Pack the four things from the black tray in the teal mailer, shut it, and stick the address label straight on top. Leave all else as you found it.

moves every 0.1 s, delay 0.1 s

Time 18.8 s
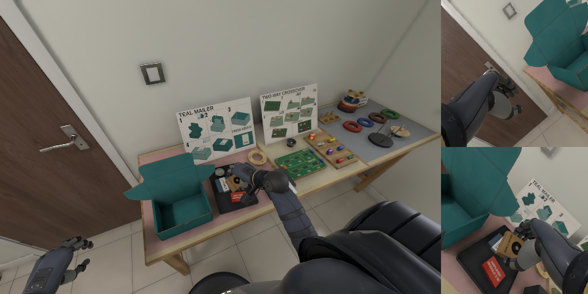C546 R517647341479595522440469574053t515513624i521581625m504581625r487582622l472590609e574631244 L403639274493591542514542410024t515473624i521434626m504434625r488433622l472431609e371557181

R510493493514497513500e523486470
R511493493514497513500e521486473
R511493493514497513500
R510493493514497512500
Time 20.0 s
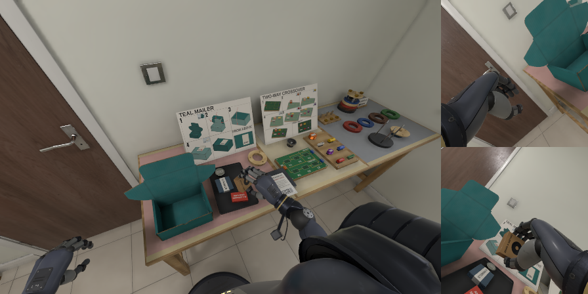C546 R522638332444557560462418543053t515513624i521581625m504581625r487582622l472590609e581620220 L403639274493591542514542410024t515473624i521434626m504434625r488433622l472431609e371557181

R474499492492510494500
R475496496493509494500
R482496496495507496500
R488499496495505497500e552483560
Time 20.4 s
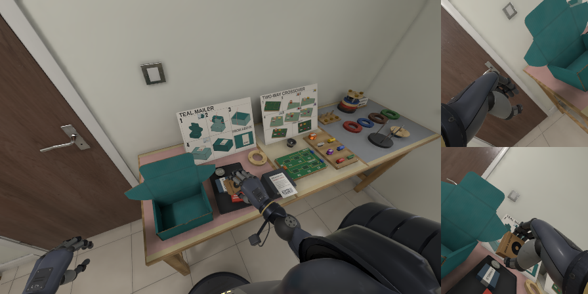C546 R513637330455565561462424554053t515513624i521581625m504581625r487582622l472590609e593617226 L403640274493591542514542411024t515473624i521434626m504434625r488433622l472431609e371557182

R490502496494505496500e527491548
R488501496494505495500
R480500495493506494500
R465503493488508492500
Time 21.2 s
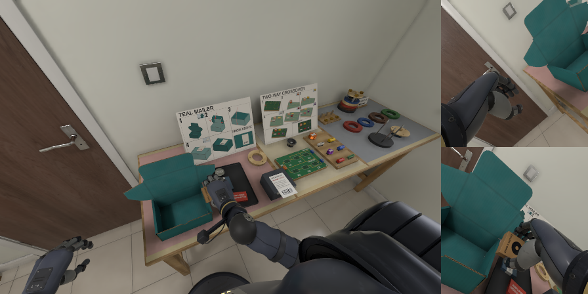C546 R488642324480589542462454580053t515513624i521581625m504581625r487582622l472590609e586627255 L403639274493591542514542410024t515473624i521434626m504434625r488433622l472431609e371557181

R443510490482502492500e426515527
R444510491482502492500e432505540
R444511492482502492500e436496545
R445511492482503492500e434490533
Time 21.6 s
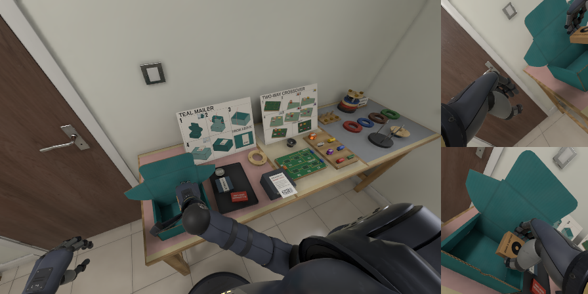C546 R461648318494599514461485591053t515513624i521581625m504581625r487582622l472590609e548634272 L403639274493591542514542410024t515473624i521434626m504434625r488433622l472431609e371557181

R453509493485502493500e444488521
R474504495492501496500i499491499m501494499r501497499e470492511
hold
hold
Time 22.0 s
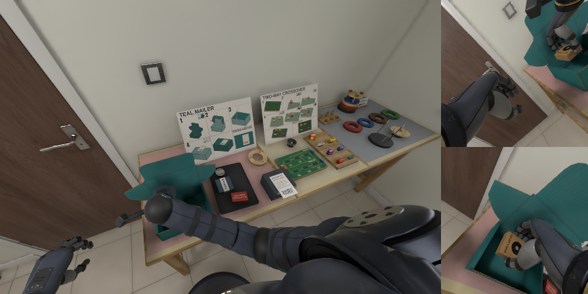C546 R449651315501600500462500593053t515513624i521581625m504581625r488581621l472590609e533630278 L403640274494591542514542410024t515473624i521434626m504434625r488433622l472431609e371557181

R503499501500500501500
R501505500e504500503
R500520499e510500509
R500533500e513501506
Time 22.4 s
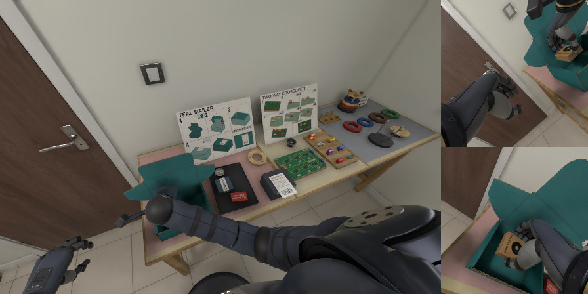C546 R449654315501600500462500593053t515513624i520581625m505581625r488581621l472590609e535630280 L403640274493591542514542410024t515473624i521434626m504434625r488433622l472431609e371557181

R501539501e511502499
R501538500e508503495
R501533499
R501526499
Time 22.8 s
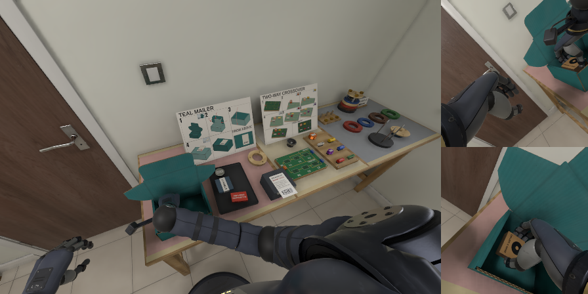C546 R449670315501600500462500593053t515513624i520581625m505581625r488581621l472590609e538631279 L403639274493591542514542410024t515473624i521434626m504434625r488433622l472431609e371557181

R500518500
R500512500
R500506500
hold
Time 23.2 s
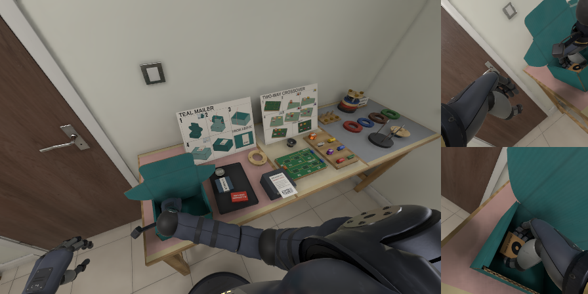C546 R450676315501600500462500593053t515513624i520581625m505581625r488581621l472590609e539632278 L403639274493591542514542410024t515473624i521434626m504434625r488433622l472431609e371557181

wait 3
R501500500
R502500501
hold
hold
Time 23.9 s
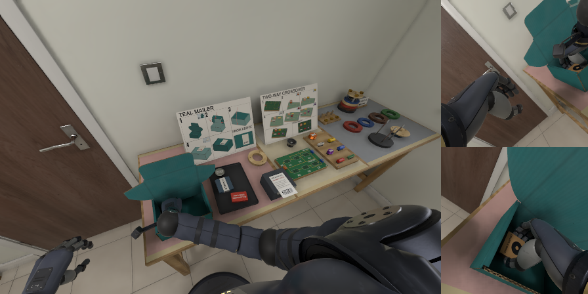C546 R450676316501600500462500593053t515513624i520581625m505581625r488581621l472590609e539632278 L403639274493591542514542410024t515473624i521434626m504434625r488433622l472431609e371557181

hold
Rt500511499i500495500m500496500r500498500
Rt500502500i500499500m500499500r500499500
Rt500499500i500501500m500501500r500501500l500501500
Rt500498500i500502500m500503500r500503500l500503499
Rt500497500i500504500m500504500r500504500l500504499
Rt500495500i500505500m500505500r500506500l500505498
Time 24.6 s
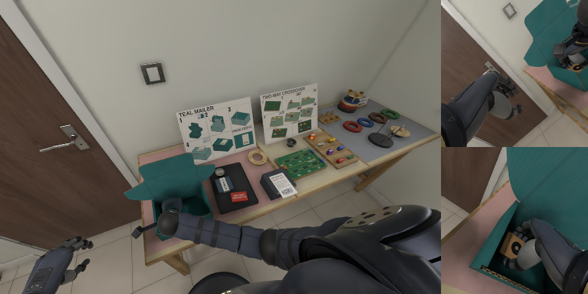C546 R450676316501600500462500593059t515510624i521584625m504584625r488584621l473592608e539632278 L403639274493591542514542410024t515473624i521434626m504434625r488433622l472431609e371557181

Rm500503500r500504500l500502499
Rl499500500
R500492500t500499500l500497501
R500473500
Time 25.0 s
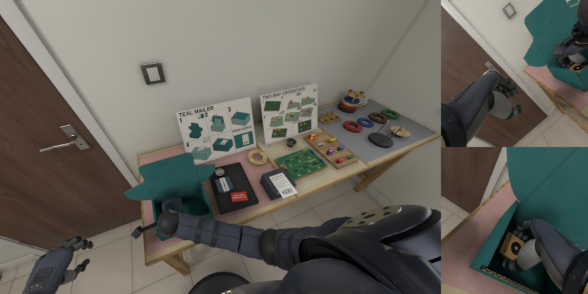C546 R450675316501600500462500593066t515506624i521587625m504587625r488588621l473591609e539632278 L403639274493591542514542410024t515473624i521434626m504434625r488433622l472431609e371557181

R500457500l500499500
R500452500e493495510
R505454502
R519462506
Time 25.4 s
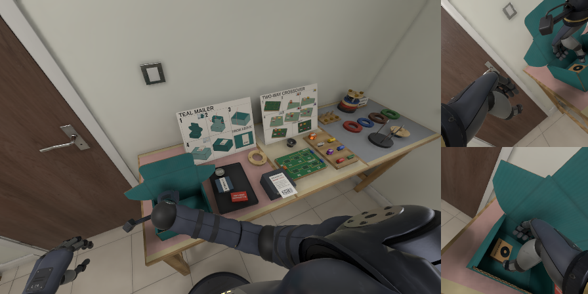C546 R451656316500600501462500593066t515506624i521587625m504587625r488588621l473586610e537630281 L403640274493591542514542410024t515473624i521434626m504434625r488433622l472431609e371557181

R535473512
R549487516
R557498518
R560502519e557497504
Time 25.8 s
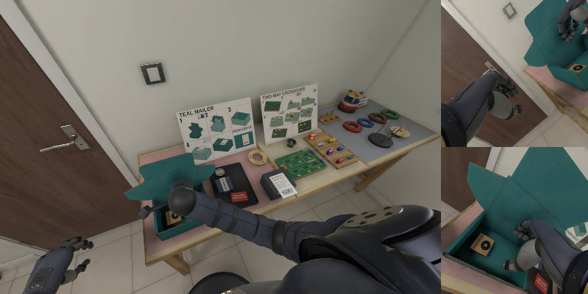C546 R469649322500600500462500593066t515506624i521587625m504587625r488588621l473586610e552631283 L403640274493591542514542410024t515473624i521434626m504434625r488433622l472431609e371557181

R559501520e559492504
R559501520e559488501
R559502519e559483498
R559502519
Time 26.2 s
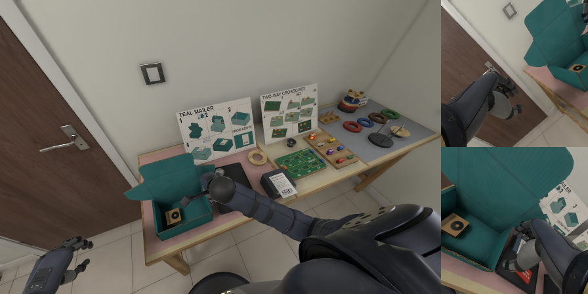C546 R495649330500600500462500593066t515506624i521587625m504587625r488588621l473586610e578626284 L403640274493591542514542410024t515473624i521434626m504434625r488433622l472431609e371557181

R559501519
R559501520500499500500
R552502522499494500500
R537503527499483500500
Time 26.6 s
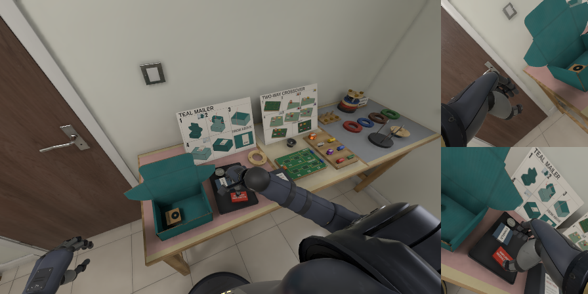C546 R519650339500600500459500591066t515506624i521587625m504587625r488588621l473586610e602612282 L403640274493591542514542410024t515473624i521434626m504434625r488433622l472431609e371557181

R519504531500474500500
R500503530500469500500
R485503527500467500500
R478503525500467500500
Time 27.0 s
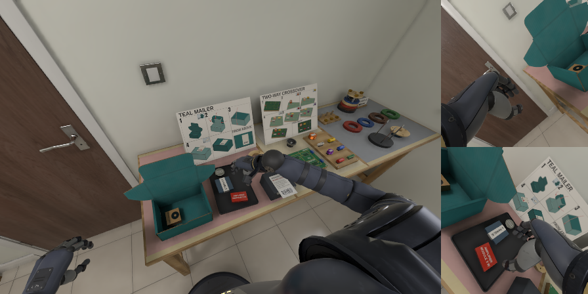C546 R521652351501600499424501565066t515506624i521587625m504587625r488588621l473586610e607600294 L403640274493591542514542410024t515473624i521434626m504434625r488433622l472431609e371557181

R477503524500467500500
R477503524500466501500
R476503524500466501500
R476503523500466501500
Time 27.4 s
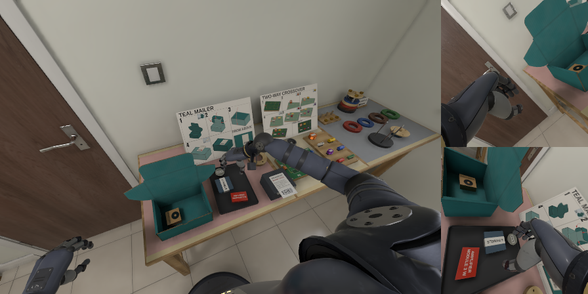C546 R512653362501600499402501522066t515506624i521587625m504587625r488588621l473586610e594600308 L403640274493591542514542410024t515473624i521434626m504434625r488433622l472431609e371557181

R476503523500466500500
R476503523501466500500
R479508520501469500500
R486520515500478500500
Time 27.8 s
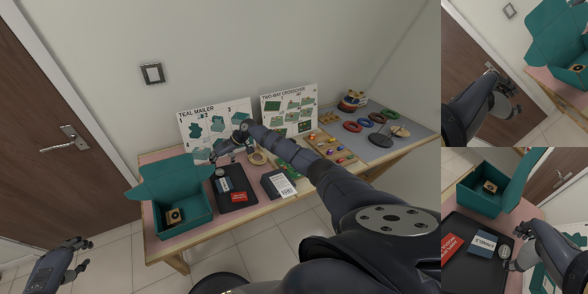C546 R502655371501600500404500473066t515506624i521587625m504587625r488588621l473586610e573600320 L403640274493591542514542410024t515473624i521434626m504434625r488433622l472431609e371557181

R492526509500487500500
R497517503
hold
hold
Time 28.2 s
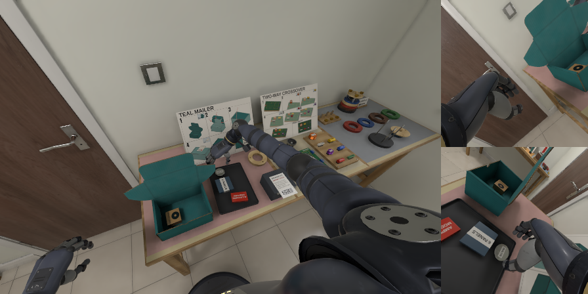C546 R500662373500600499407500462066t515506624i521587625m504587625r488588621l473586610e564600322 L403640274493591542514542410024t515473624i521434626m504434625r488433622l472431609e371557181

hold
R501508501t500501500i500499500r500497500l499501499
R502516501t500506500i500497500m500498500l499501499
R502519501t500503500m500497500l499502499
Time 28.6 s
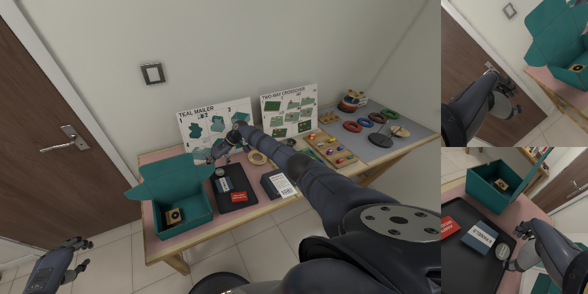C546 R500665374501600500407500462064t515507624i521586625m504587625r488586621l473584611e562601322 L403640274493591542514542410024t515473624i521434626m504434625r488433622l472431609e371557181

R502518501t500505500i500497500m500498500l499503499
R501519500t500511499i500493500m500496499
R501520500t500499500i500499500m500499500
R500521500t500497500
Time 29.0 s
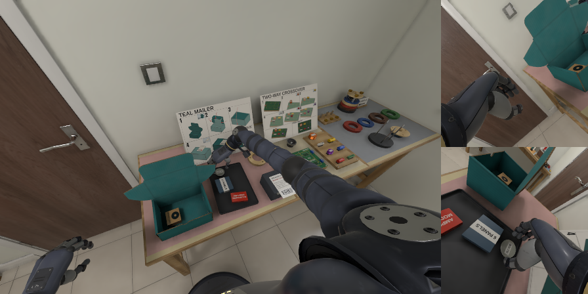C546 R501674374500600500407500462051t515516624i521581625m504583625r488585621l473583611e558603322 L403640274493591542514542410024t515473624i521434626m504434625r488433622l472431609e371557181

R500519500
R500512500
hold
R500500500
